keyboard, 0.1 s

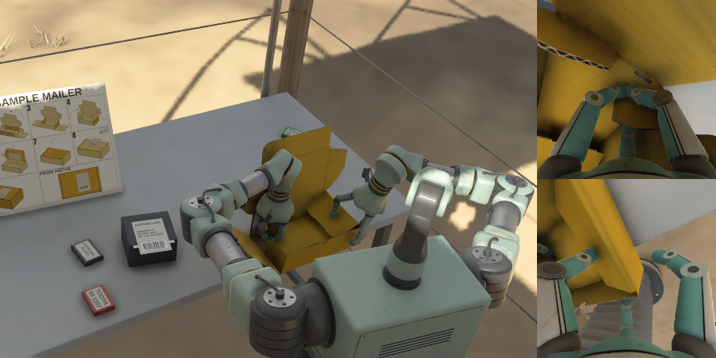R 370 1233 1399, -27 96 8, 87 28 -41, 86, tips 0 -53 146, 42 24 147, -45 26 147. L 160 1274 1368, -1 100 3, -99 -1 -14, 0, tips 0 6 145, 4 -2 145, -10 -2 145. Base. Camera 1291, 8 62 78, 99 -12 0

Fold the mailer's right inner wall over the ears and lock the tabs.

R> a1 s1 i1 q1 thumb 0 4 0 index -2 -1 0 middle 6 -3 1 L> z20
